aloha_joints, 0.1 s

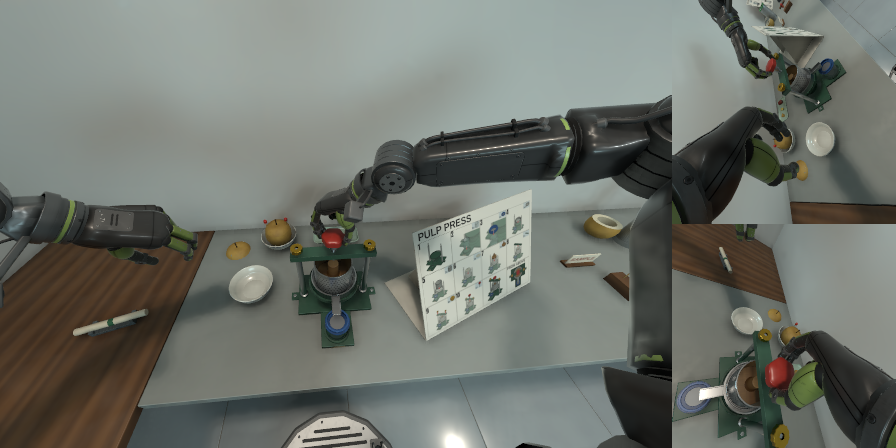R joints 118 33 -117 109 97 -37 20, 461 -29 254, 0 0 -100, 57 82 0, 44, tips 15 17 124, 24 75 125, 6 76 125, -10 42 56, -22 42 51. L joints 102 85 -87 123 108 -62 -44, 399 285 292, 33 9 -94, -26 97 0, 42, tips 16 -18 124, 24 -75 125, 7 -75 125, -10 -40 66, -22 -39 60. Torso joints 449. Base. Camera 105 -5 624, 73 -6 -68, -8 -100 0
[1.773, 1.487, -1.510, 2.146, 1.886, -1.080, -0.776, 0.44, 0.016, -0.018, 0.124, 0.024, -0.075, 0.125, 0.007, -0.075, 0.125, -0.010, -0.040, 0.066, -0.022, -0.039, 0.060, 2.066, 0.579, -2.047, 1.909, 1.691, -0.648, 0.353, 0.46, 0.015, 0.017, 0.124, 0.024, 0.075, 0.125, 0.006, 0.076, 0.125, -0.010, 0.042, 0.056, -0.022, 0.042, 0.051, 0.449, 0.000, 0.000, 0.000]

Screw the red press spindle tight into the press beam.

[1.772, 1.486, -1.511, 2.149, 1.883, -1.077, -0.774, 0.44, 0.016, -0.017, 0.124, 0.024, -0.075, 0.125, 0.006, -0.076, 0.125, -0.010, -0.040, 0.065, -0.021, -0.039, 0.060, 2.118, 0.537, -2.084, 1.994, 1.398, -0.724, 0.916, 0.31, 0.016, 0.034, 0.121, 0.023, 0.066, 0.124, 0.006, 0.066, 0.123, -0.010, 0.044, 0.056, -0.022, 0.042, 0.051, 0.450, 0.000, 0.000, 0.000]
